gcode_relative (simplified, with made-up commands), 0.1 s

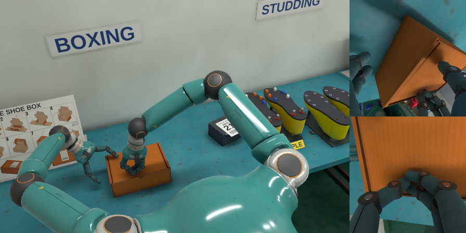R 495 102 98, 20 19 -96, -10 -97 -21, 0, tips 0 -5 144, 12 5 146, -12 3 146. L 585 185 75, -15 -55 -82, 38 -80 47, 103, tips 0 57 147, 12 -64 147, -12 -63 147. Base. Camera -338 235 949, 75 -30 -59, -41 -91 -6

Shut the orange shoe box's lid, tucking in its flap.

T2 G91 G1 X0.0 Y0.0 Z0.0 A0.0 B0.0 C0.0 S110.9
T2 M100 (thumb) 0.0 1.2 -0.5
